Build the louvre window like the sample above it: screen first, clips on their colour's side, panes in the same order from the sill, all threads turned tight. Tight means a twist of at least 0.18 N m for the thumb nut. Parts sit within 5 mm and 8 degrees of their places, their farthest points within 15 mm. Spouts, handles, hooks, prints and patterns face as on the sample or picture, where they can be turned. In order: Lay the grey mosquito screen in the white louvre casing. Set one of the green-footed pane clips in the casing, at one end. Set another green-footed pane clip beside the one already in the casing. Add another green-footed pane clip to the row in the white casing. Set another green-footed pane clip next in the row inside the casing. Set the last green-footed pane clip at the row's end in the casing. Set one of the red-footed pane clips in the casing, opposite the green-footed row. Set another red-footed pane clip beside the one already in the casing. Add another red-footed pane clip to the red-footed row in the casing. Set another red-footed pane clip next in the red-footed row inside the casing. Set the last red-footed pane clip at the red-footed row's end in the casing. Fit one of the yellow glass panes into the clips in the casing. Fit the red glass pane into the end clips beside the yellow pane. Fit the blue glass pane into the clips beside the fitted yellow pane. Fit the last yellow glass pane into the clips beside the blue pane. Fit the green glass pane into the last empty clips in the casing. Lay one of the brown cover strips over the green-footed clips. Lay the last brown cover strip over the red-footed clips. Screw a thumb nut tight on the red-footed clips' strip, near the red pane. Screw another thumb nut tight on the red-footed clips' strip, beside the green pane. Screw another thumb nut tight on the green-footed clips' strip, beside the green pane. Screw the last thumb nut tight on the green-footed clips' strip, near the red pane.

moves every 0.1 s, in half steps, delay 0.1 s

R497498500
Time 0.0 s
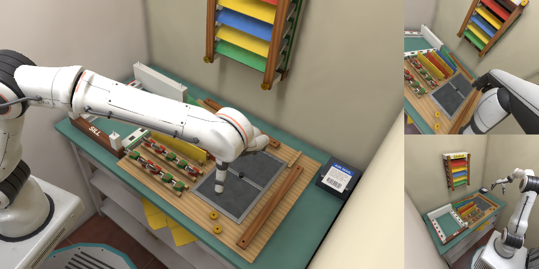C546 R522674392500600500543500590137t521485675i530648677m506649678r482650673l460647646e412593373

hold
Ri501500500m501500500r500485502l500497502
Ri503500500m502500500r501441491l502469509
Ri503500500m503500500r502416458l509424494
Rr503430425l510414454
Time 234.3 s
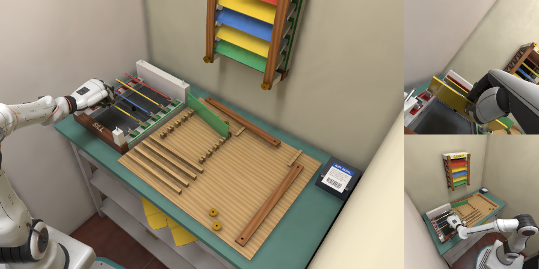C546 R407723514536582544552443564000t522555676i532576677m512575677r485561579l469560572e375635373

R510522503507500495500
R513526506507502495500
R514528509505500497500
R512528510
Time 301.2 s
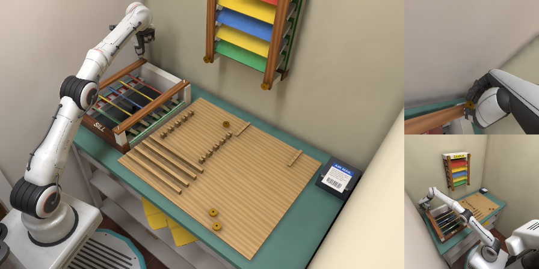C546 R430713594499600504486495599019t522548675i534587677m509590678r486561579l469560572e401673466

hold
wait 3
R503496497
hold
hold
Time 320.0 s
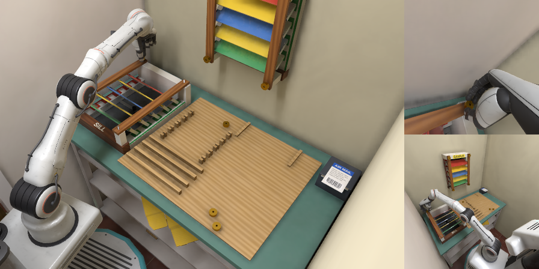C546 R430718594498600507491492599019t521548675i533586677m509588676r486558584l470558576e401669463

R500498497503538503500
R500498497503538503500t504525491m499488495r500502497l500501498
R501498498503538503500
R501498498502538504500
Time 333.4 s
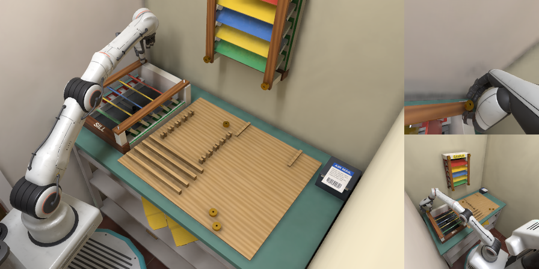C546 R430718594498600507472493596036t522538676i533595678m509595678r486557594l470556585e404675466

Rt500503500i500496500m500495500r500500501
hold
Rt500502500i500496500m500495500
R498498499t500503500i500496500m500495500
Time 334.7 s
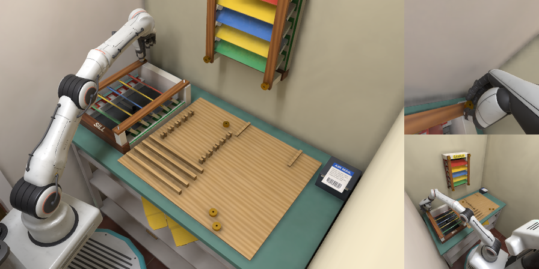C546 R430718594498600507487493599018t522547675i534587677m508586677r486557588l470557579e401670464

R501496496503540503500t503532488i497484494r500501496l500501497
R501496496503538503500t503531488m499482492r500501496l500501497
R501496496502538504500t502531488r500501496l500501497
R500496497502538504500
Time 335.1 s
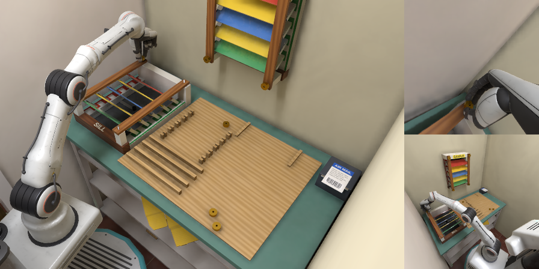C546 R430718594497599510520491598018t523548675i534586677m509586678r486558583l470558575e395660457

R501496496502538504500r499501498l500501497
R501496496502538504500r499502498
R501496496502538504500
R501496496501536506500
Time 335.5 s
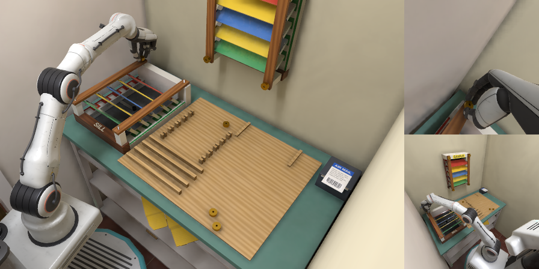C546 R430718594496599513548491587018t523548675i534586677m509586677r486560580l469559572e391658456

R503496497500522503500r500502499
R503496497500508500500
hold
hold
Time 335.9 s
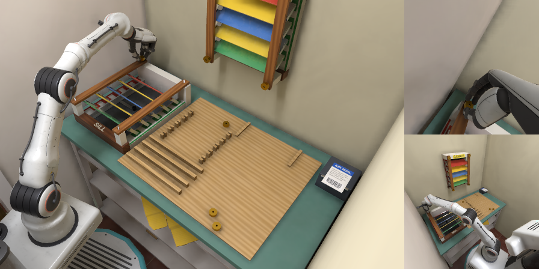C546 R430718594496599513557491582018t523547676i534586677m509586677r486561579l469559572e390658456

Rt500524492i498488496m499487495
Rt500508498i499496499m500496499
Rt500499500i500501500m500501500
Rt500499500i500502500
Rt500499500i500502500m500502500
Rt500498500i500502500m500502500
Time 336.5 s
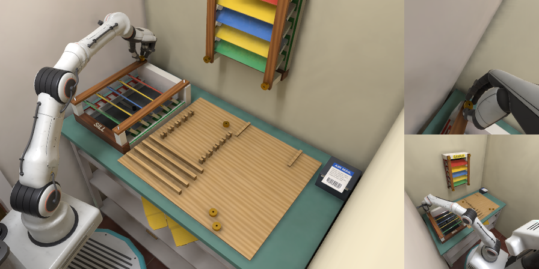C546 R431718594496599513557491582022t524545676i535589678m509588678r486561579l469559572e390658456

Rt499495500i500505500m500506500r500499502l500499502
R500498497t498493500i499508500m500507500
Ri499506500r500497508l500499506
Ri499502500r500498505l502496506
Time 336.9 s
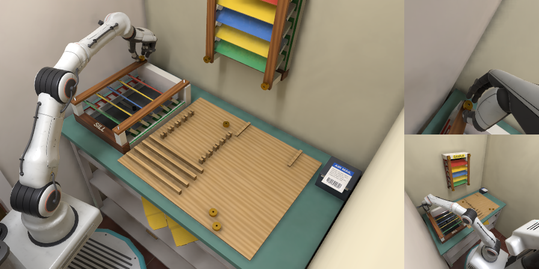C546 R431718594496599513557492582035t522539676i534595678m509594678r486560581l469558574e390658456

Rr500496506l501498508
Rr500497505
Rl500501504
Rr500500503l501500503
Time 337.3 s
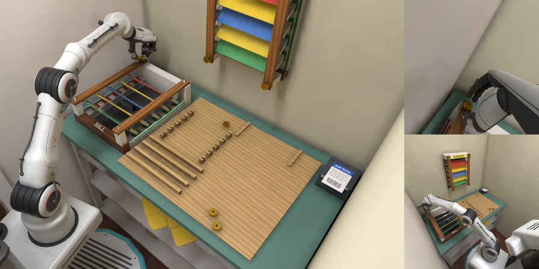C546 R431718594496599513557492582037t522537676i533595678m509595678r486555590l469556583e390658456

Rr500501502
R500498497500498500500r500501502
R500498497498486499500r500501502
R501498498500474497500
R501498498500468497500
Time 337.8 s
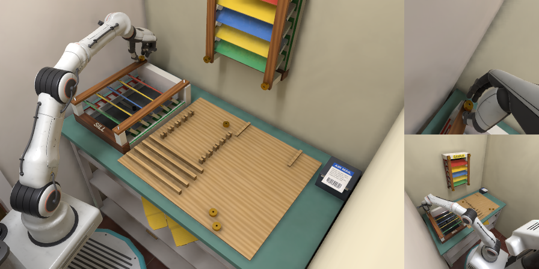C546 R430718594496599512553492585037t522537676i533595678m509595678r486556593l470556585e390658456

R501498498500466497500
R501498498500466497500
R501498498500468497500
R501496498501468496500
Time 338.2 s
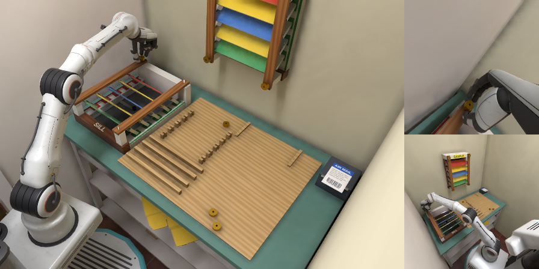C546 R430718594496599510527491596037t522537676i533595678m509595678r486557594l470556585e395660457

R500498497500468497500
R501498498500468497500
R501498498500468497500
R500498497498468499500
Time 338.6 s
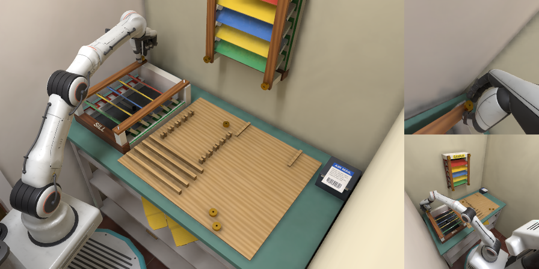C546 R430718594498600509502491600037t522537676i533595678m509595678r486557594l470556585e398665460

R501498498498468499500
R501498498500468497500
R500500497500470497500
R500498497500482500500
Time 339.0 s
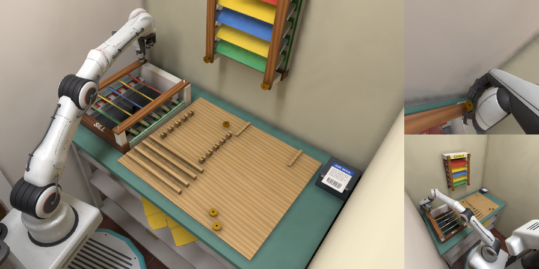C546 R430718594498600508480492598037t522537676i533595678m509595678r486557594l470556585e402672465

R501500498499494502500
R500498497
hold
hold
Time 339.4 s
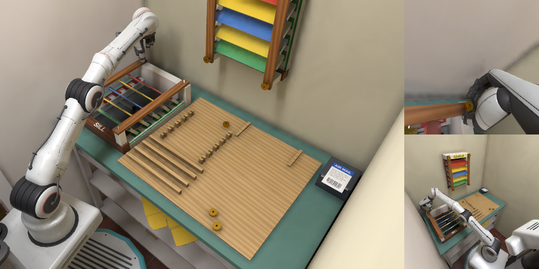C546 R430718594498600507471493596037t522537676i533595678m509595678r486557594l470556585e404677467

hold
R501498496t500501500i500499500m500497500
Rt500502500i500499500m500498500
R501498496t501514497i499494499m500493498r500501497l500500497
Rt499503500i500497500m500496500r499500500l500499500
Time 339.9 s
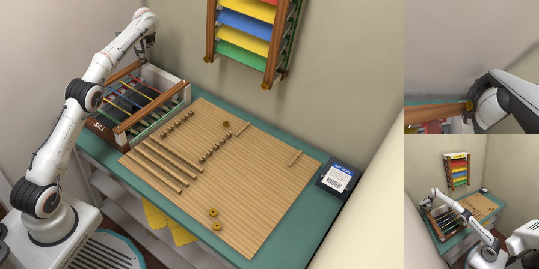C546 R430718594498600507472493596031t522541676i533593677m509592677r486557593l470556584e404677467

Rt499501501i501497501m500496501l500500501
Rt499493502i501498501m500502501r500500502
Ri500496500
Ri500494500
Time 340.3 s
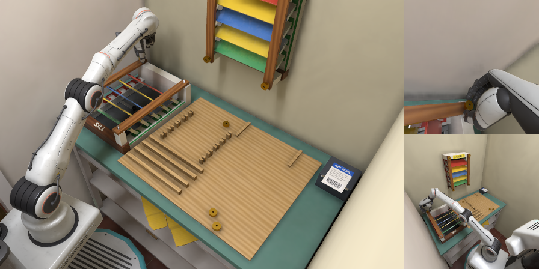C546 R431718594498600507472493596029t521541677i534590678m509591678r486557594l470555585e404677467

Ri500495500
Rt501511498i499496499m500495499r500500499l500500499
Rt502525493i498491496m500488496r500500496l501500496
Rt504536488i497485494m499483493
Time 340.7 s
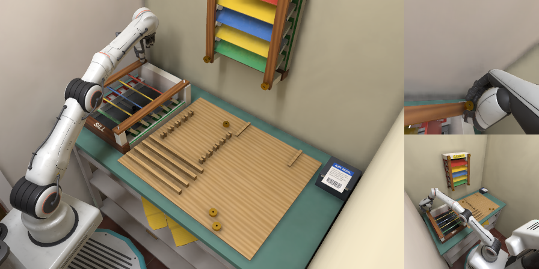C546 R430718594498600507472493596020t522547675i533586678m509589677r486557593l470556584e404677467

Rt503531488i497484494r500500496l501501496
R501496496500504500500t502525492i498486496m500487495r500500496l501501496
R500496497500518500500t502520493i498488496m500489496r500500496
R500496497502530501500t502522492i498487495m500488495r500501496l500501497
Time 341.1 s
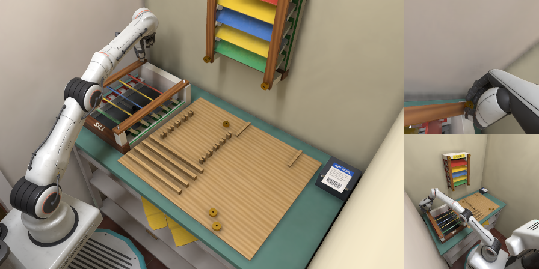C546 R430718594498600507477493597018t522548675i534585678m509588677r486557587l470557579e403673466

R501498496502538501500t503526490i497486495m499486494r500501496l500501497
R501498496503538503500t503530489i497484494m500484493r499501496l500501497
R501496496503538503500t503530488i497483494r499501496l500501497
R501496496503538503500t503531488i497482494m500482493l500501497
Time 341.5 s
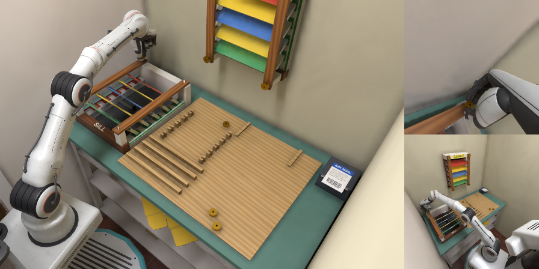C546 R430718594497600509502492600017t522549675i534586678m509588677r486558583l470558575e398665460

R501496496503540503500r500502498
R501496496502538504500
R503496497502538504500t504531488r500502499l500501499
R504496495502538504500
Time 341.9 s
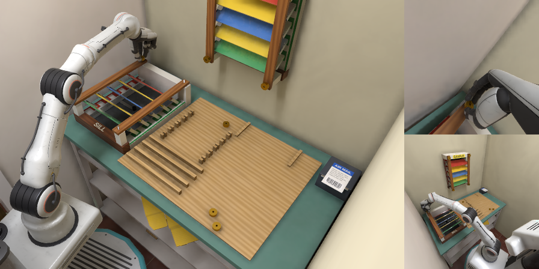C546 R430718594496599511531491595017t521549675i534585678m509589678r486559580l469559573e394659456

R504496495501538506500
R504496495499536504500
R504496495499522502500
R504496495500508500500
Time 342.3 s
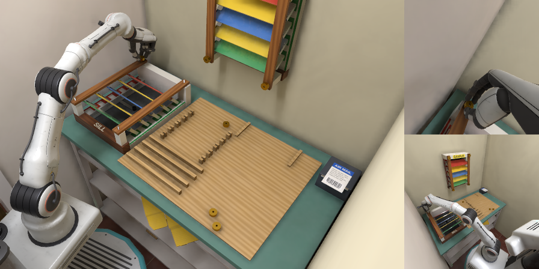C546 R430718594495599513556492582017t522549675i534585678m509588678r486560580l469560572e390658456

hold
hold
Rt503524491i497486495m499487494
Rt501508498i499495499m500495499
Rt500499500i500501500m500501500
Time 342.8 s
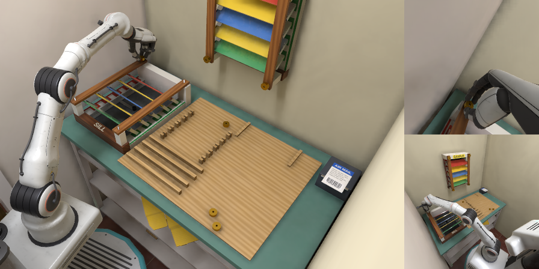C546 R430718594495599513557492582018t522548675i534585678m509588678r486560580l469560572e390658456

Ri500501500
Rt499499500i500501500m500502500
Rt499498500i499502500m500502500
Rt499494500i499507499m500505500r500499502l500499502
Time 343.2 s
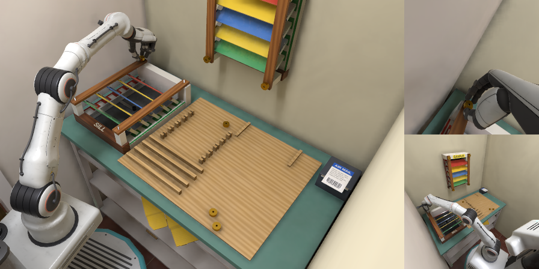C546 R430718594495599513557492582022t522546676i535588679m509590678r486560580l469560572e390658456

Rt499492500i499509499m500505500r500498506l500500504
Ri499508500r500498505l500498505
Rt500497501i500503500r500498509l501497508
Ri500499500r500499507l501498505
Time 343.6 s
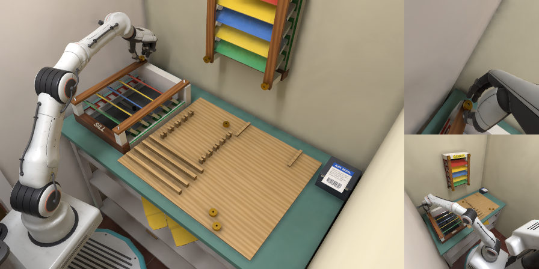C546 R431718594495599513557492582036t521539676i534597678m509595678r486558585l468559576e390658456

Rr500499506
Rr500500503l501500502
hold
Rr500500501l500500502
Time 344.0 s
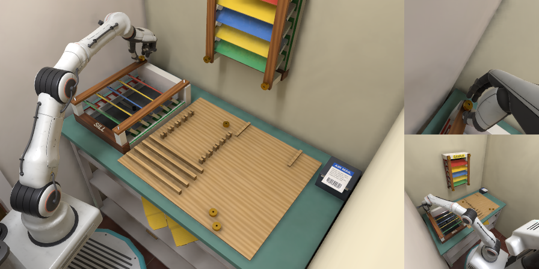C546 R431718594495599513557492582037t521538677i534596678m509596678r486557593l470556583e390658456

R500498497500498500500l500499502
R500498497500486497500
R501498498500474497500
R501498498500468497500
R501498498500466497500
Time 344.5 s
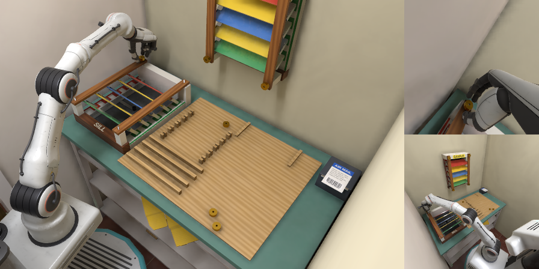C546 R431718594496599512545491589037t521538677i534596678m509596678r486557593l469555584e392658456

R500498497500468497500
R501498496500468497500
R501496498500468497500
R501498498500468497500
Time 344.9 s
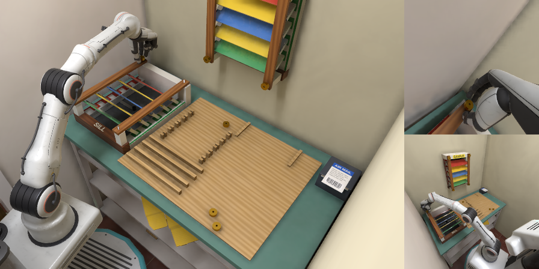C546 R430718594497599510521491597037t521538677i534596678m509596678r486557593l469555584e395661458

R501500498500468497500
R500498497500468497500
R500498497498468499500
R501498496498468499500
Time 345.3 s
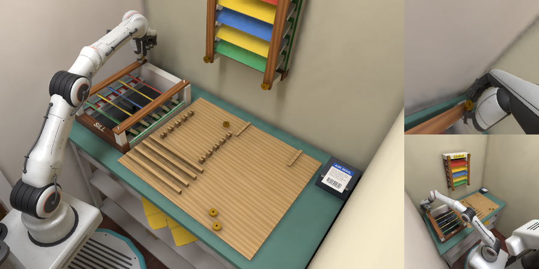C546 R430718594498600508495492600037t521538677i534596678m509596678r486557593l469555584e400666461

R501500496500468497500
R500498497500470497500
R501498498500482500500
R501500498499494502500
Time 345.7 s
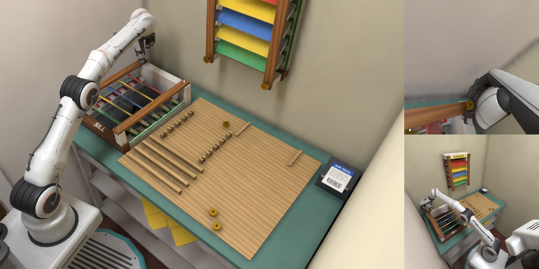C546 R430718594499600507473492596037t521538677i534596678m509596678r486557593l469555584e404674466

hold
hold
hold
Rt500503500i500498500m500497500
R498498499t501505499i500499500m500497499
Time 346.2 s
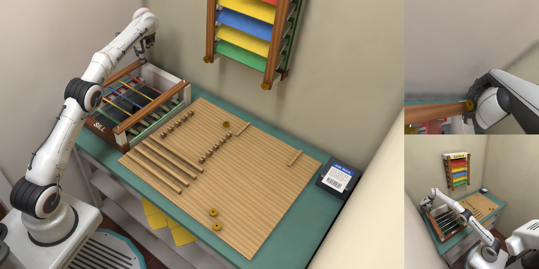C546 R430718594498600507472493596036t521538677i534595678m509595678r486557593l469555584e404676467

Rt501516496i499493498m499492497r500501497l501501497
Rt500504500i500496500m500496500r500500501l501500500
Rm500501501r500500501
Rt499493501i500499501
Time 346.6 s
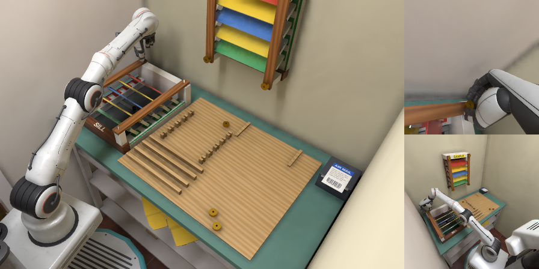C546 R430718594498600507472493596024t522546676i533590677m509591678r486557593l470556583e404676467

Ri500496500m500502500
Ri500496500
Ri500496500
Rt501504500i500499500m500498500
Rt502518496i499493498m499491497r500501497l500500498
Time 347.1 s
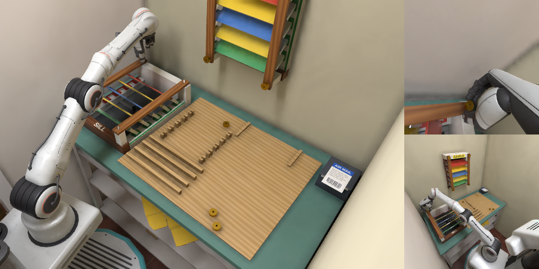C546 R430718594498600507472493596029t521540676i534587678m509593678r486557594l470555584e404676467

Rt503530490i498487495m499485494r500500496l500500496
Rt503531488i497484494m499484493r500500496l501500496
R500496497500502500500t502524491i498488495m500488495r499500496l501501496
R500496497500516500500t502525491i497486495m500486495r499500496l501501496
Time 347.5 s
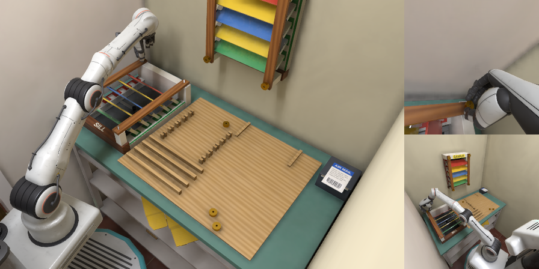C546 R430718594498600507472493596018t522549675i534585677m508589677r486557589l470556581e404676467

R500496497502532501500r500501496
R501496496502538501500t503527490m499485494r500501496l500501497
R503496497503538503500t504530489i497484495m499483493r500501496l500501497
R503496497503538503500r500501496l500501497
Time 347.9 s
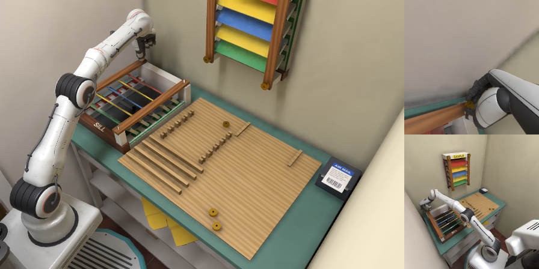C546 R430718594498600507495492600018t521549675i533585677m509590677r486558584l470557576e398665461

R503496497503538503500r500501497l500501497
R503496497503538503500r499502498l500501498
R504496495503538503500
R504496495502538504500t505529489r499502498l500501499
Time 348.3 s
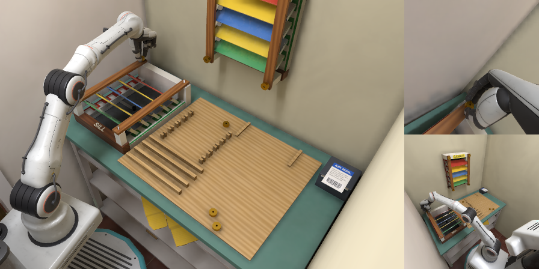C546 R430718594496599510524491597017t520549675i533585678m509590677r486559581l469559573e394659456

R504496495502540504500
R505496497502540504500
R505496497499536504500
R504496495499524502500
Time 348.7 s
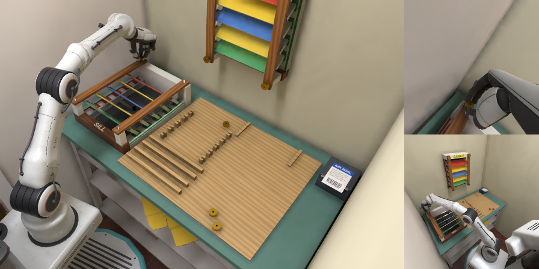C546 R430718594495599513551491586017t519549675i533584678m509590677r485560579l469559572e390658456

R504496495500508500500
Rt509529489
hold
Rt508525491i498487495m499485494
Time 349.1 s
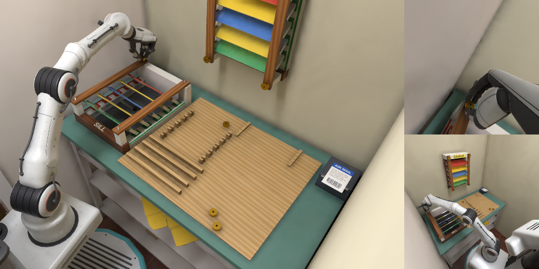C546 R430718594495599513556491582017t518549675i533584678m509590677r485560579l469559572e390658456

Rt503511497i499495498m500494498
Rt500499500i500501500m500501500
Rt500499500
Rt500499500i499502500m500501500
Rt500498500i499502500m500501500
